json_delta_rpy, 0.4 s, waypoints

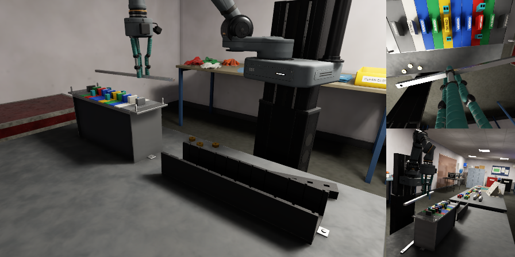R 510 -270 257, -2 0 -100, 80 -61 -2, 22. Base. Camera 941 623 408, -57 -74 -36, -80 60 2

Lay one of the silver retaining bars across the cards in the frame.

{"arm": {"position": {"x": 144.5, "y": 71.6, "z": -2.6}, "rotation": {"roll": -0.4, "pitch": -0.7, "yaw": -7.0}, "grip": 0.00}, "base": {"forward": 0.1, "left": -0.2, "turn_left": 0.0}}
